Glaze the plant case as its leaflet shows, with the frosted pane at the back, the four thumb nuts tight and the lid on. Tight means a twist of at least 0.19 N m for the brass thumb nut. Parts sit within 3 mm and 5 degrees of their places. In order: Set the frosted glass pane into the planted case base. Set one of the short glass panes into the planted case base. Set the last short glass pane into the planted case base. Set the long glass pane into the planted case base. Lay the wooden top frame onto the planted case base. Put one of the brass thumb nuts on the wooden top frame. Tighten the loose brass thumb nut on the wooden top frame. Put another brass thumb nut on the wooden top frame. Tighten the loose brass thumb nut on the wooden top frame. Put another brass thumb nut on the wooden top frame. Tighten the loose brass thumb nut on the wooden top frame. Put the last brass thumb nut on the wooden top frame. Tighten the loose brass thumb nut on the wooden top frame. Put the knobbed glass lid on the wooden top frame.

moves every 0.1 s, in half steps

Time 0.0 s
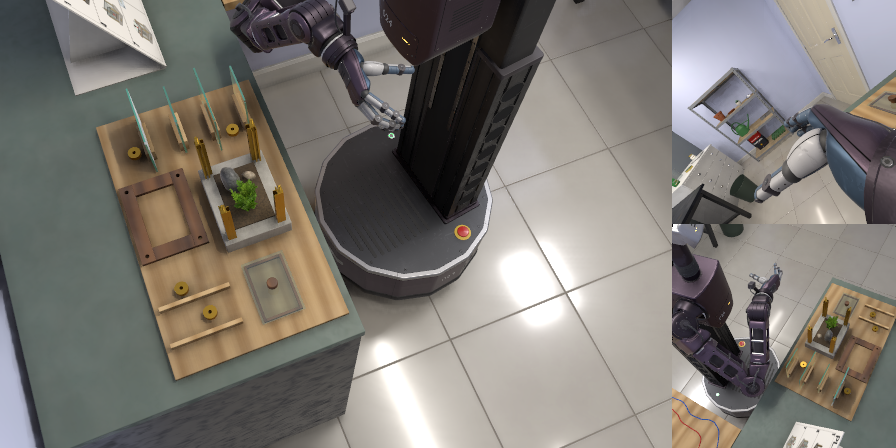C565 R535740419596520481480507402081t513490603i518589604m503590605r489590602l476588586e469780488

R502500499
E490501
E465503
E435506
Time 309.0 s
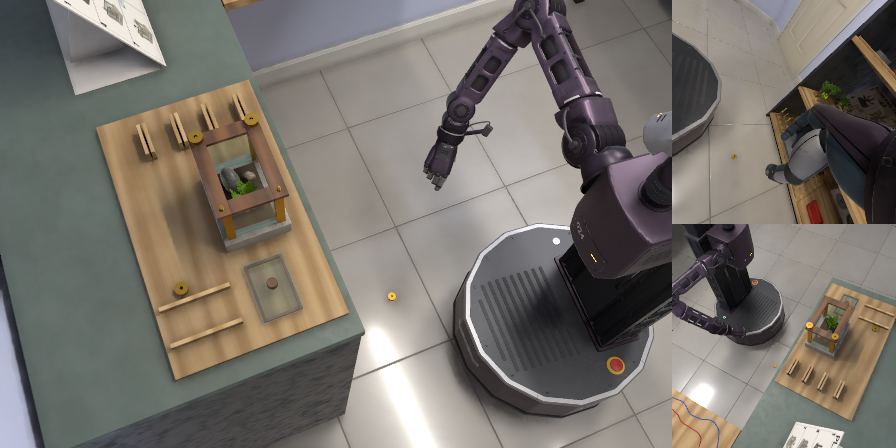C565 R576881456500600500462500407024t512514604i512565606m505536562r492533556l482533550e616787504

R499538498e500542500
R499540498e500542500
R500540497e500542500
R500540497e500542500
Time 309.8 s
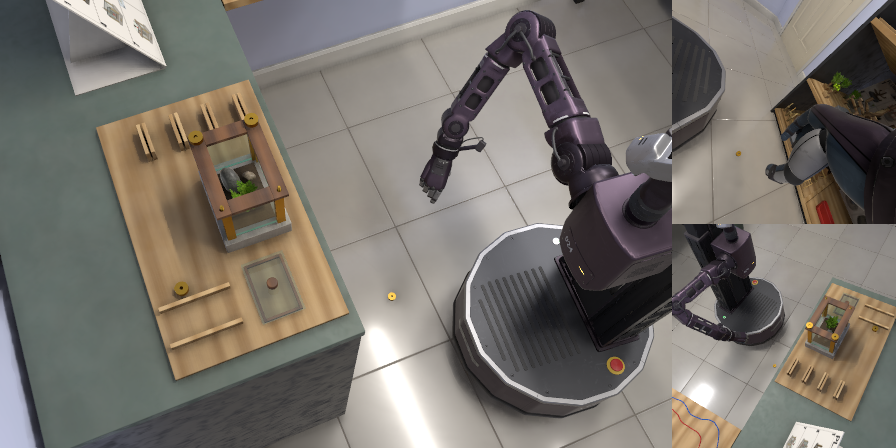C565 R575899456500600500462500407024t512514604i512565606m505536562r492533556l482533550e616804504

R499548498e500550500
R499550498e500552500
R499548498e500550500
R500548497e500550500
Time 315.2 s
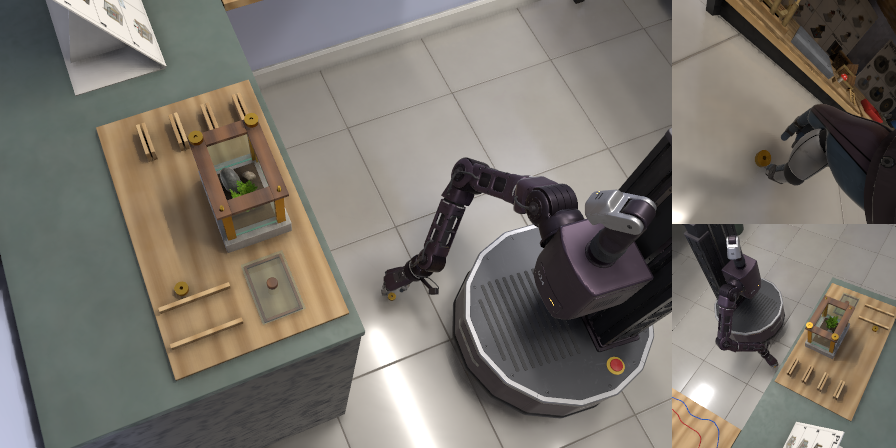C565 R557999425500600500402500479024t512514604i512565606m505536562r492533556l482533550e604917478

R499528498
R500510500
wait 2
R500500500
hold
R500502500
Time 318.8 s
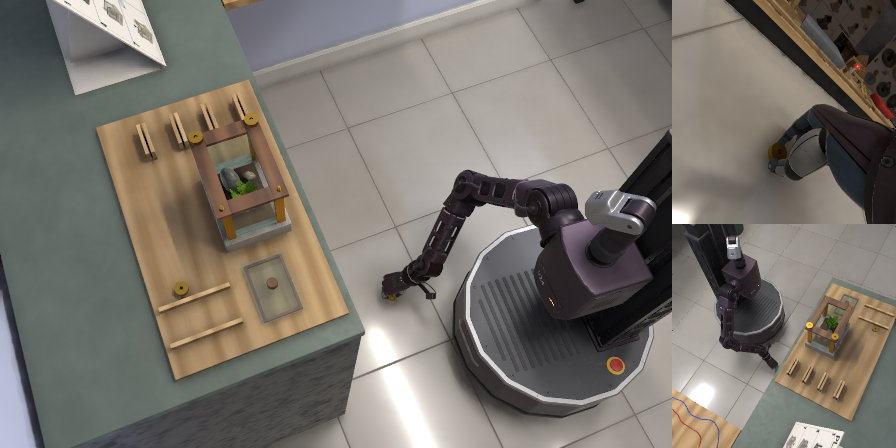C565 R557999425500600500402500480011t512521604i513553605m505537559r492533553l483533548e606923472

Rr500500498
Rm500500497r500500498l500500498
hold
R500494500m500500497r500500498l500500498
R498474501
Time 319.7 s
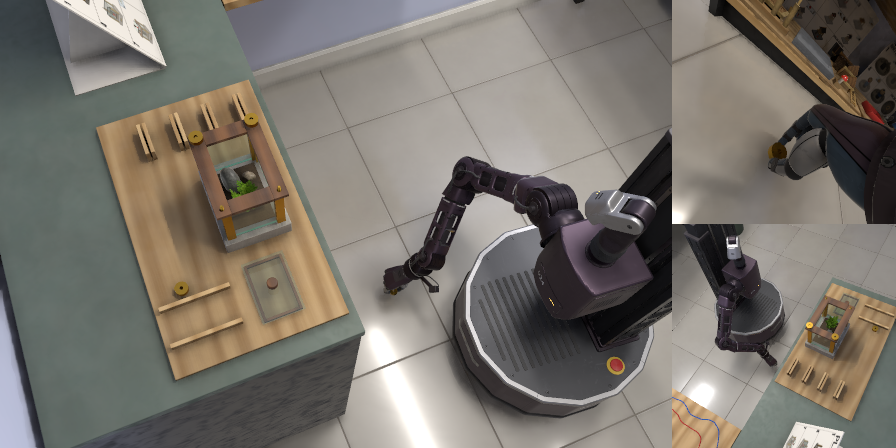C565 R557999426500600500403500476011t512522604i513554606m505537553r492533549l482534544e604915480

R510420525502470499500
R513426528500466500500e486420553
R514434530500464500500
R512438531499462498500r499501499
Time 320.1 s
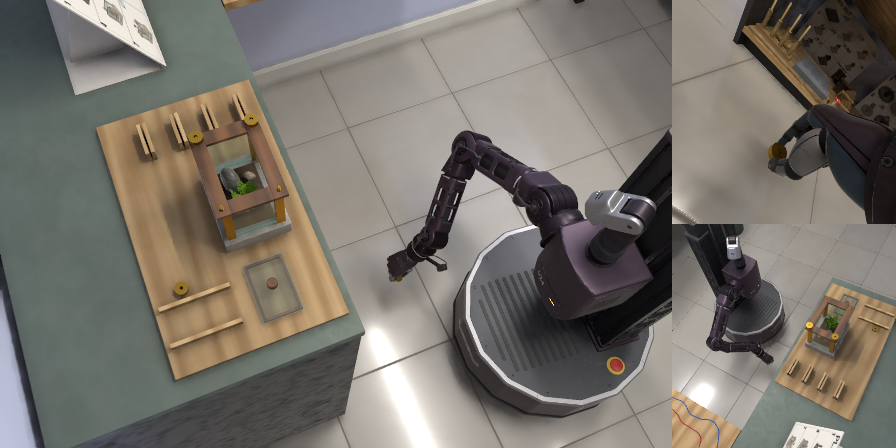C565 R560985432499600500411500454011t512522604i513554606m505538553r492534548l482535543e602899491

R512440531499462498500
R512440531500462500500
R512442531500462500500
R514440533500462500500
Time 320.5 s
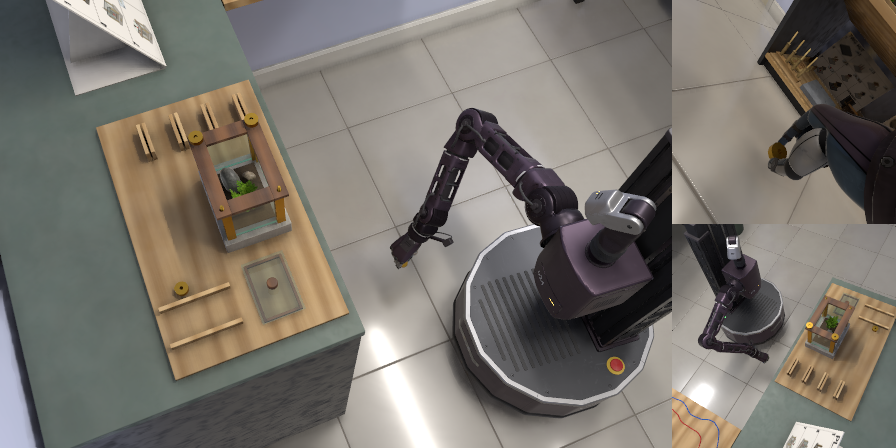C565 R562974438500600500425500434011t512522604i513554606m505538553r491535547l482535543e603884498

R514442530500464497500
R511448527500468497500
R508456522500474500500
R509460521500474500500
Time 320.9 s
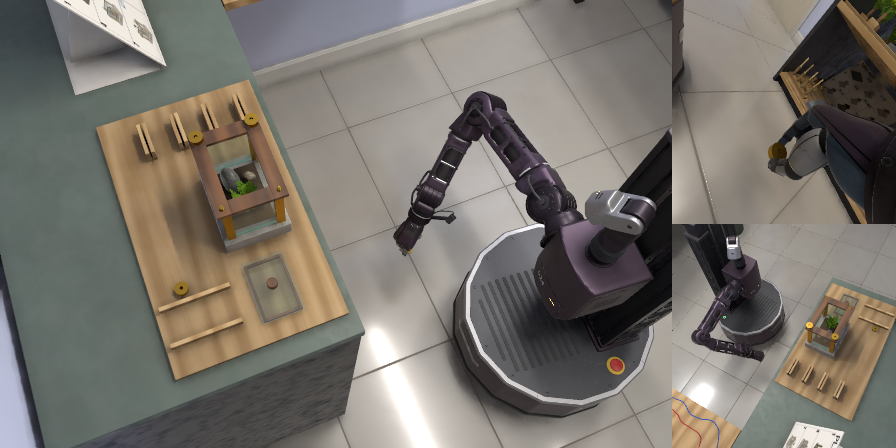C565 R565962444500600501444501417011t512522604i513554606m505538553r491535547l482535543e606873501

R510456522500472500500
R513452523499468498500
R513446526499466498500
R513442526497464500500
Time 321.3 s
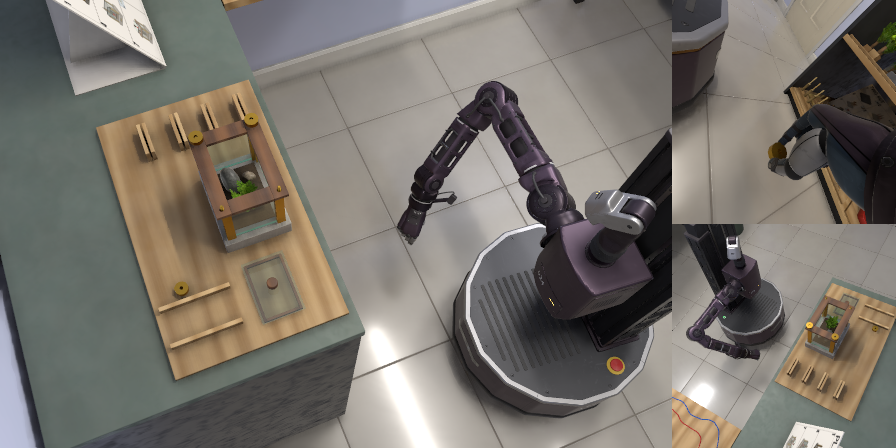C565 R567952450500600501463501407011t512522604i513554606m505538553r491535547l482535543e613866504

R510448522498468501500
R509460518500474500500
R506476511500484500500
hold
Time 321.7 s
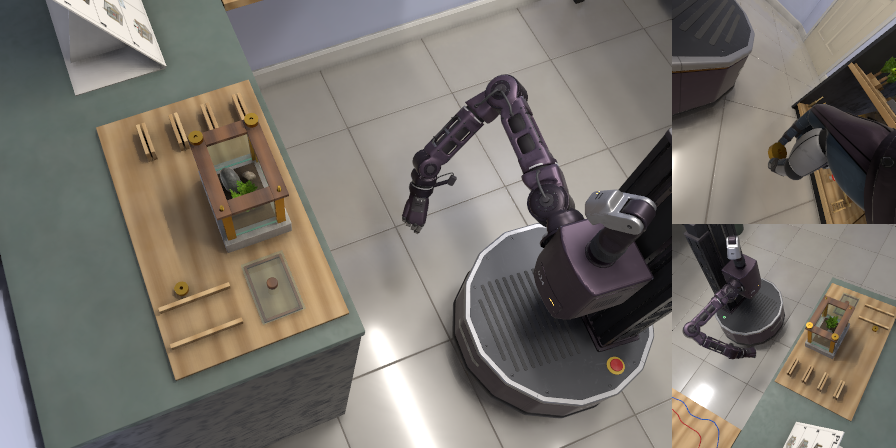C565 R569944454499600500480500402011t512522604i513554606m505538553r491535547l482535543e618863506

R500498500
hold
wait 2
R500494500
R500488500e501496502
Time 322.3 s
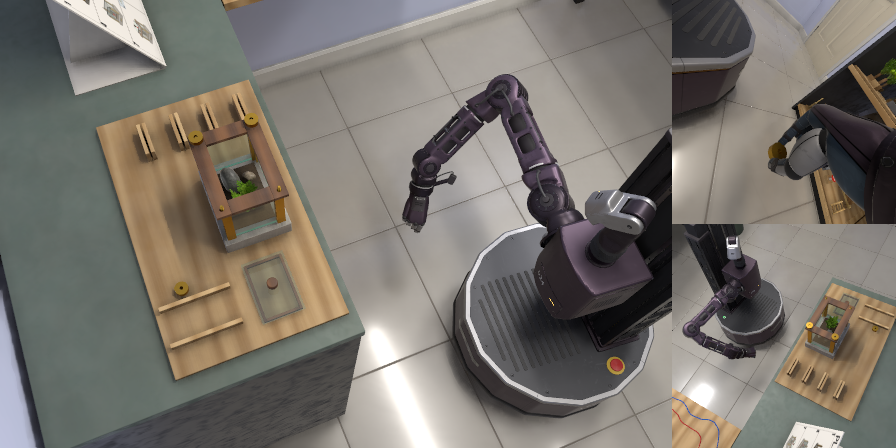C565 R569943454499600500480500402011t512522604i513554606m505538553r491535547l482535543e618863506

R500480497e500486500
R500474497e497476500
R500468500e497468500
R500462500e497462500
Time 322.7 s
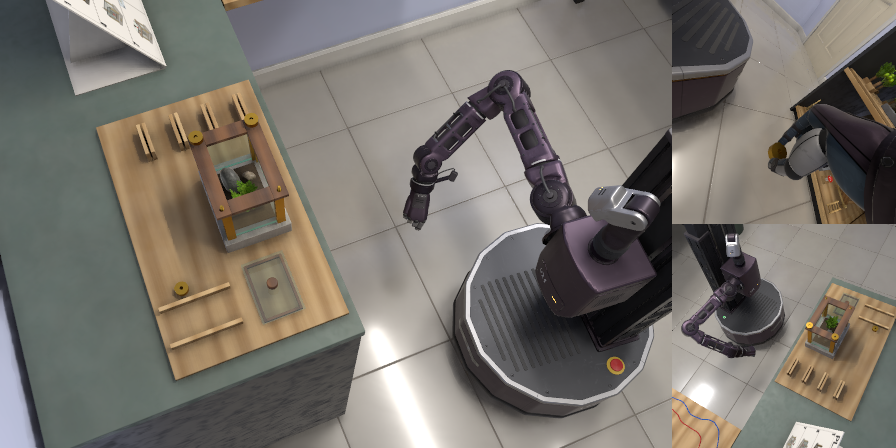C565 R569938454499600500480500402011t512522604i513554606m505538553r491535547l482535543e618858506

R502456499e497458500
R500450497e500454500
R500444500e503450500
R500442500e503450500
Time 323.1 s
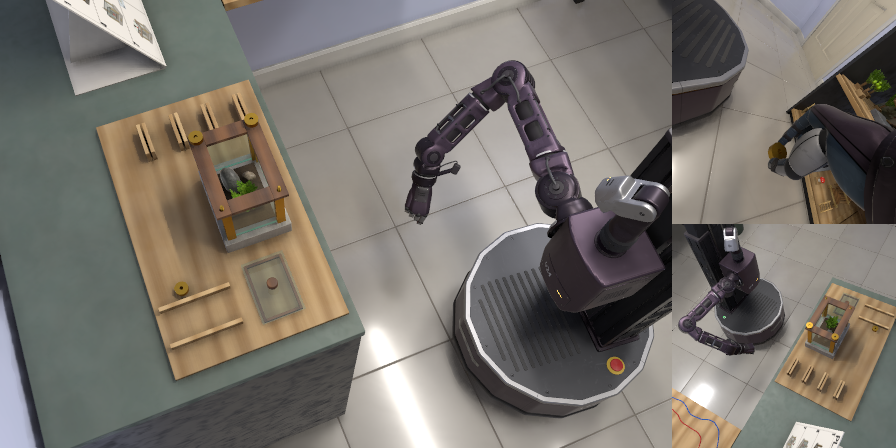C565 R569929454499600500481500402011t512522604i513554606m505538553r491535547l482535543e618848506

R500446500e500452500
R499450498e500452500
R500454500e497454500
R502452499e500454500
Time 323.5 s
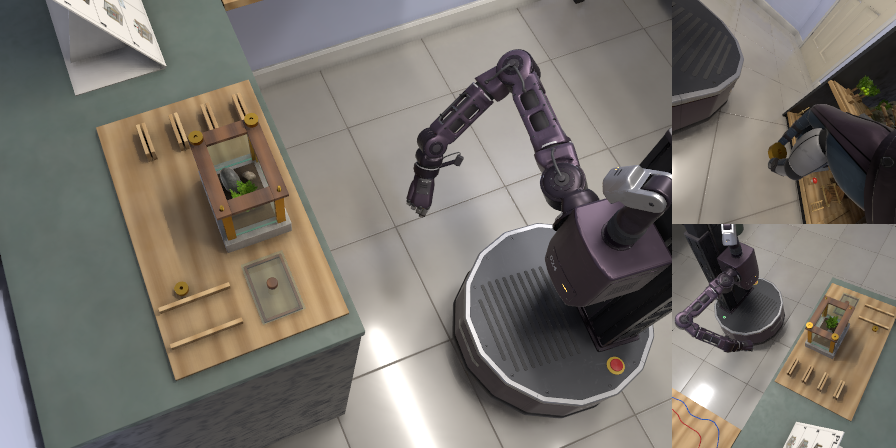C565 R569917454499600500481500402011t512522604i513554606m505538553r491535547l482535543e619838506

R502450499e500454500
R499452498e499454498
R499456498e497456500
R502454499e499456498
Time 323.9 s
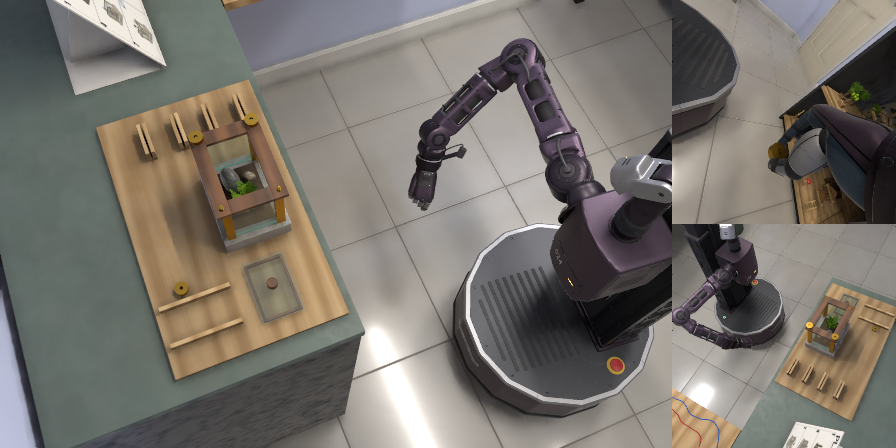C565 R569908454500600500480500402011t512522604i513554606m505538553r491535547l482535543e619829506

R502456499e500456500
R500458500e497458500
R499456498e497458500
R499450498e500454500
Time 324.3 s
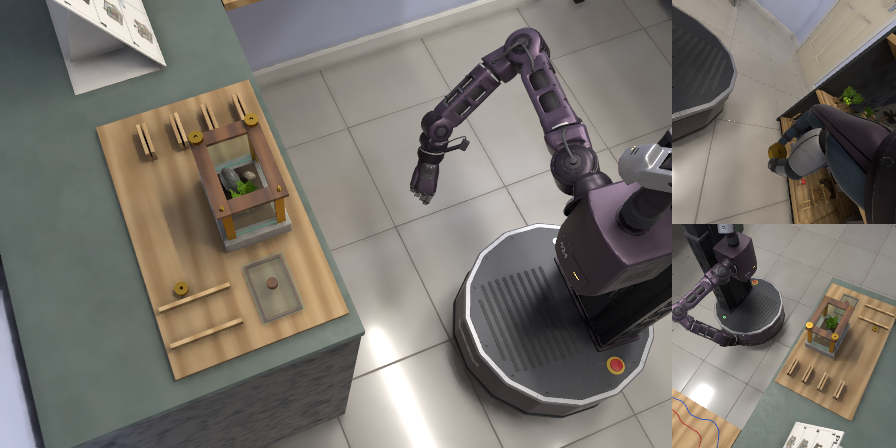C565 R569899454500600500480500402011t512522604i513554606m505538553r491535547l482535543e619819506

R500448497e500452500
R502454499e497454500
R502452499e497452500
R500452500e499452498
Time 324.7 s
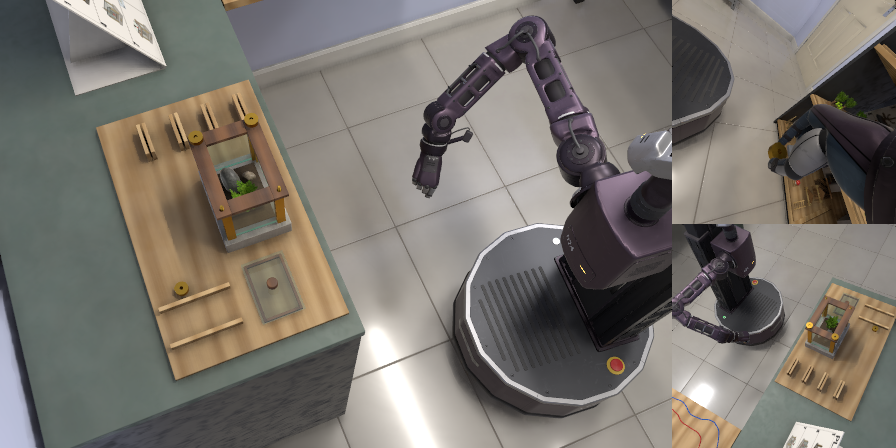C565 R569889454500600500481500402011t512522604i513554606m505538553r491535547l482535543e619809506

R499452498e500456500
R500458497e500462500
R502458499e500462500
R502460499e497458500
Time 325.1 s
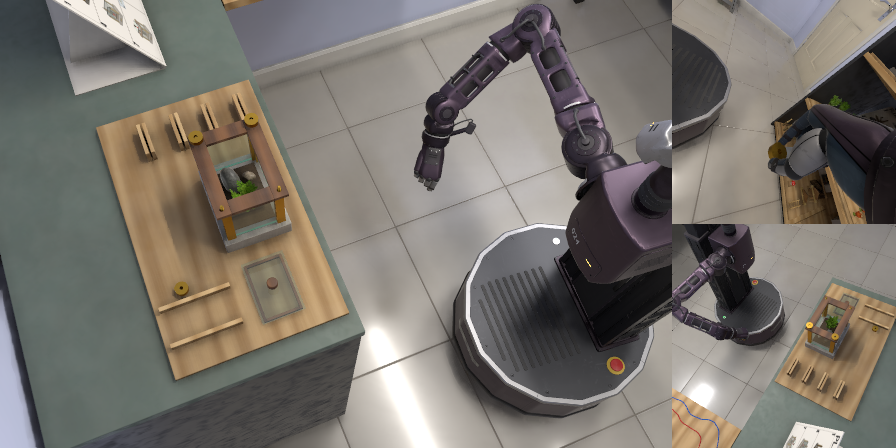C565 R569881454500600500480500402011t512522604i513554606m505538553r491535547l482535543e619801506

R500454500e497454500
R499452498e497454500
R499448498e500454500
R500452497e499454498
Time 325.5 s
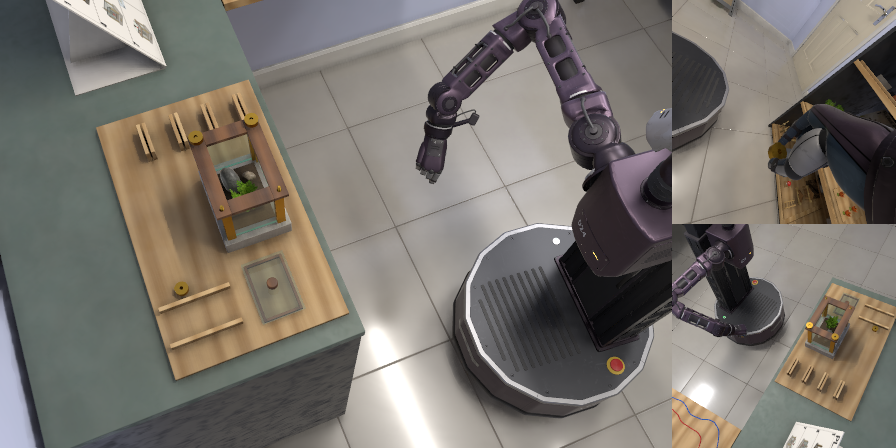C565 R569870454499600500480500402011t512522604i513554606m505538553r491535547l482535543e619791506

R502454499e500454500
R502456499e497456500
R502454499e499454498
R499452498e497454500
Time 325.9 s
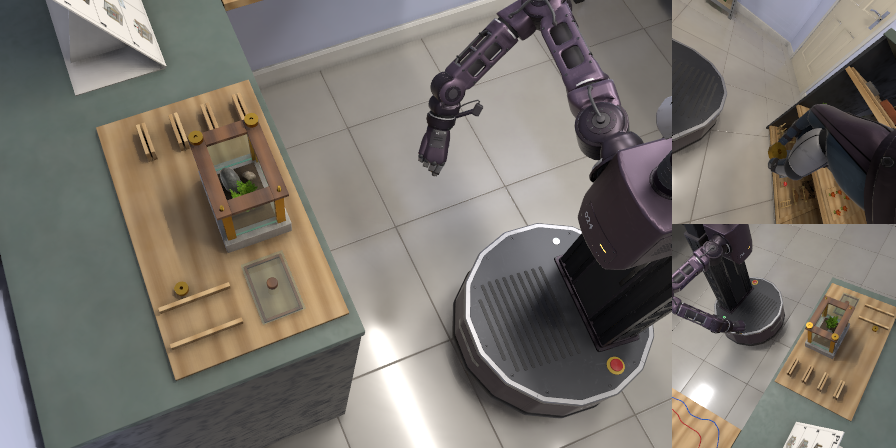C565 R569861454500600500481500402011t512522604i513554606m505538553r491535547l482535543e619781506

R499450498e500454500
R500452497e500456500
R502456499e499456498
R502460499e497458500
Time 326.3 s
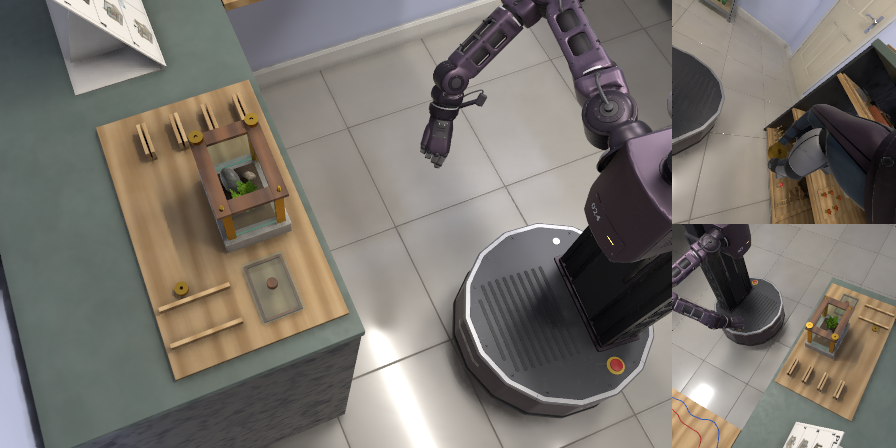C565 R569852454499600500480500402011t512522604i513554606m505538553r491535547l482535543e619772506

R499464498e494458499
R499470498e493464498
R500478497e496476498
R502484499e500486500
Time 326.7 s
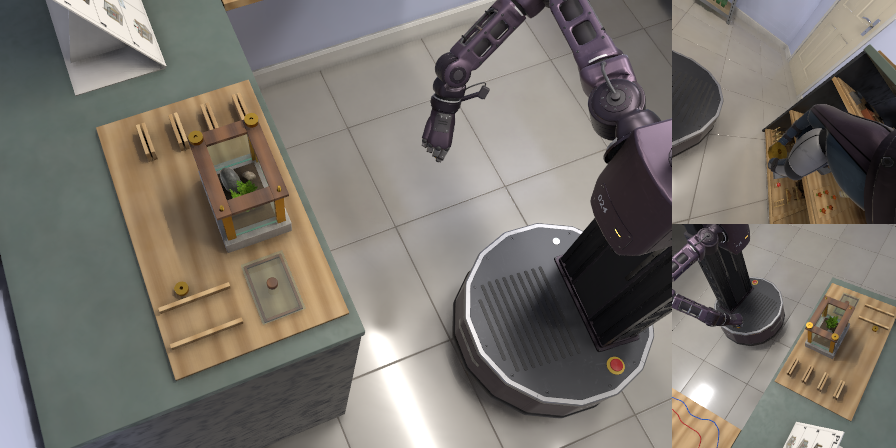C565 R569845454500600500480500402011t512522604i513554606m505538553r491535547l482535543e618764506

hold
Rt502509498i501490497r500501499l500501500
hold
hold
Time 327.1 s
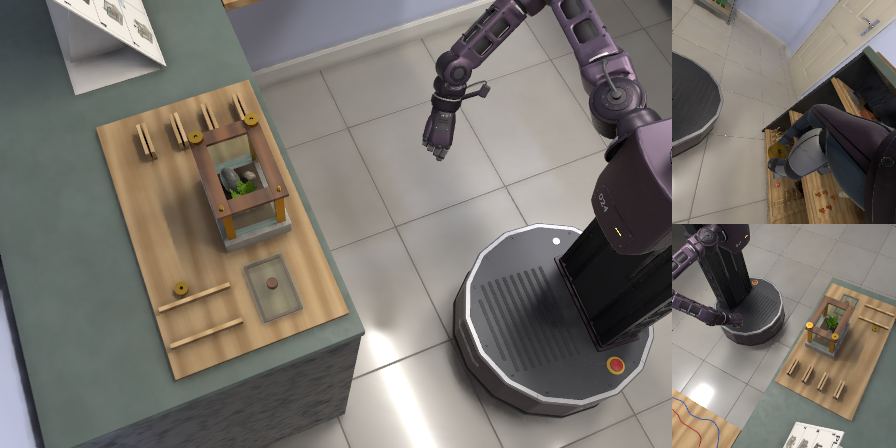C565 R569844454500600500480500402011t513521604i513553606m505538553r491536547l482535543e618764506

hold
R500494497
R500488497e497490500
R499480498e497480500
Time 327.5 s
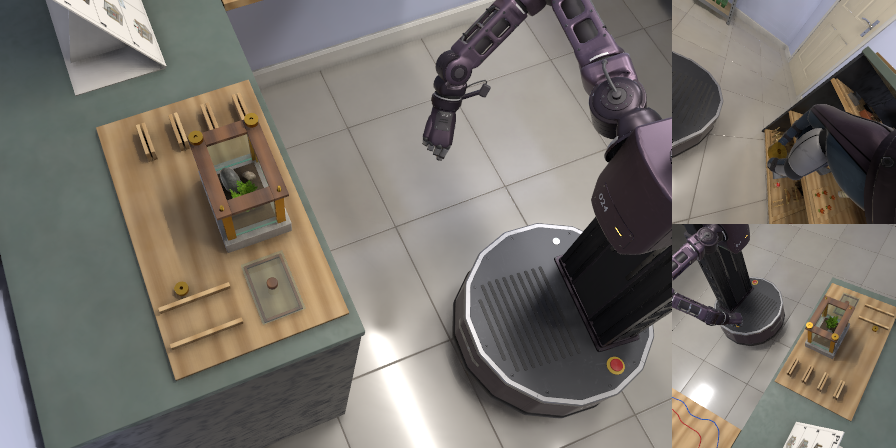C565 R569843454500600500481500402011t513521604i513553606m505538553r491536547l482536543e618763506

R499474498e497474500
R502468499e499470498
R502462499e500462500
R500454497e499456498
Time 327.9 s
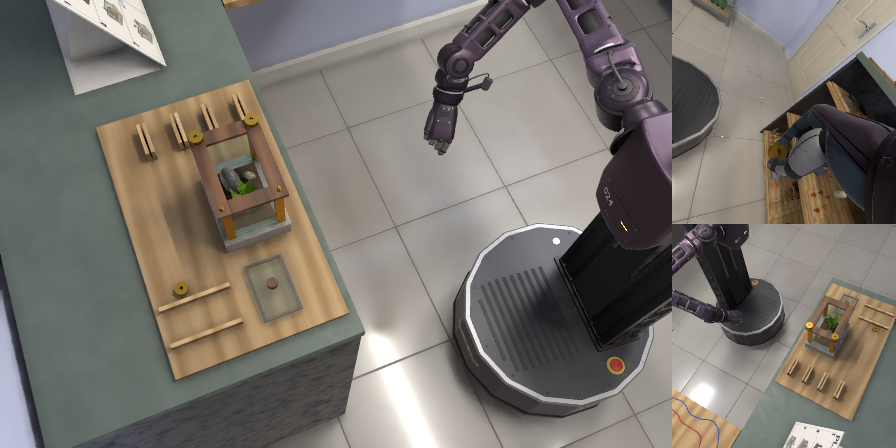C565 R569836454499600500481500402011t513521604i513553606m505538553r491536547l482536543e618756506

R500450497e500454500
R500444497e503452500
R500442497e504450502
R500446497e503452500
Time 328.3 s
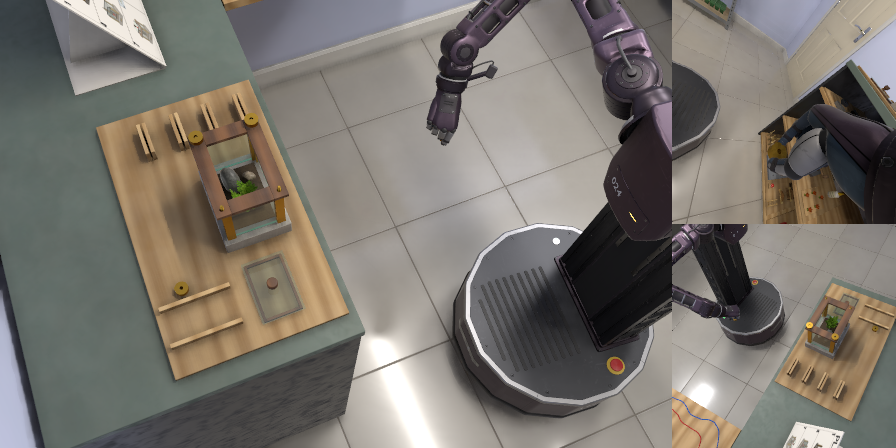C565 R569825454499600500480500402011t513521604i513553606m505538553r491536547l482536543e619746506

R502452499e500454500
R502454499e500456500
R499454498t500509498i502490497e499454498
R499452498e497454500
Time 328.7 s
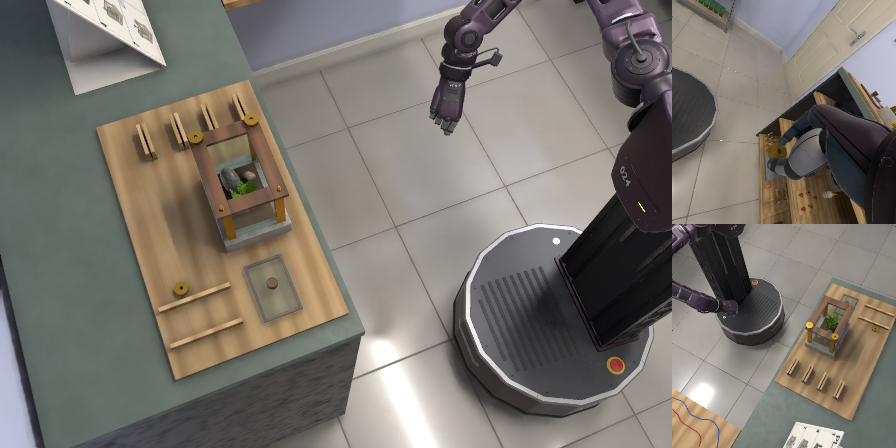C565 R569817454499600500480500402011t513521604i513553606m505538553r491536547l482536543e619736506

R500454497e499454498
R500456497e500458500
R502458499e500460500
R502458499e500460500
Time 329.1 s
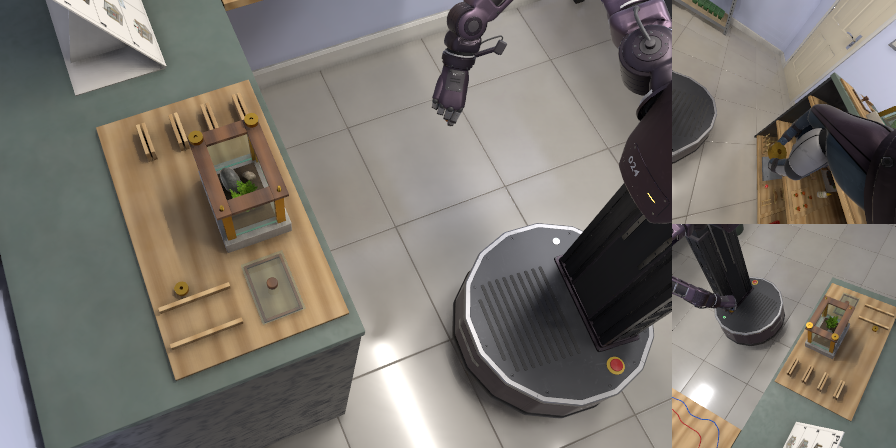C565 R569807454499600500480500402011t512521604i513553606m505538553r491536547l482536543e619727506

R500454497e500456500
R500456497e497456500
R500452497e497454500
R499452498e500454500
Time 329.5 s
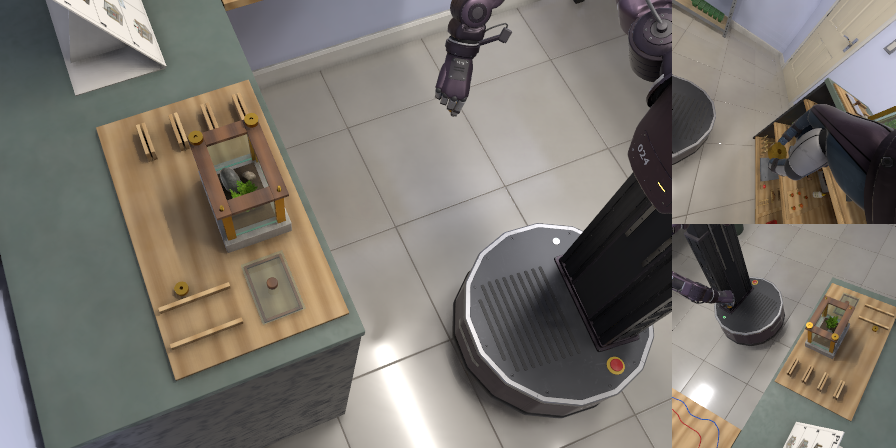C565 R569799454500600500481500402011t512521604i513553606m505538553r491536547l482536543e619718506

R499452498e500454500
R500454497e500456500
R500454497e500454500
R500452497e500454500
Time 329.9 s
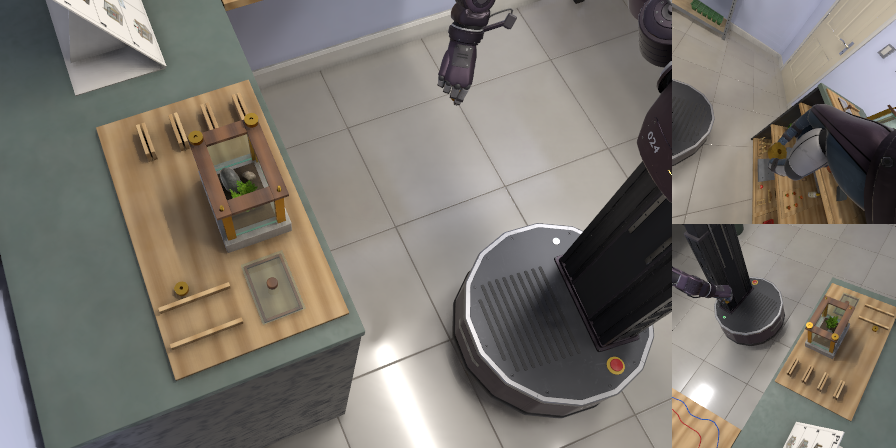C565 R569788454499600500480500402011t512521604i513553606m505538553r491536547l482536543e619709506

R502452499e500454500
R502450499e500452500
R500452497e499452498
R500456497e497456500
